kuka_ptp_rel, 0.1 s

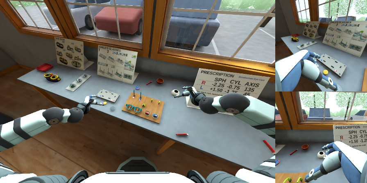R joints 107 76 83 136 61 38 21, 498 -257 222, 51 52 -68, 71 -70 -1, 61, tips 13 -11 103, 13 89 104, 5 37 62, -8 33 55. L joints 91 80 77 135 34 49 0, 493 261 146, 52 -52 -68, -71 -71 0, 61, tips 13 11 103, 13 -89 104, 5 -37 62, -8 -34 56. Torso joints 736. Base. Head 0 49. Camera 133 2 646, 66 0 -75, 0 -100 0

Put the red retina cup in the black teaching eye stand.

R: PTP_REL {A1 -0.02, A2 0.10, A3 0.00, A4 -0.01, A5 -0.10, A6 -0.03, A7 -0.12}
R: GRIP(60.5)
L: PTP_REL {A1 0.03, A2 -0.06, A3 0.01, A4 0.03, A5 0.12, A6 0.06, A7 0.12}
L: GRIP(60.6)
SET_base({forward 10.9, left 14.3, turn_left -0.07})
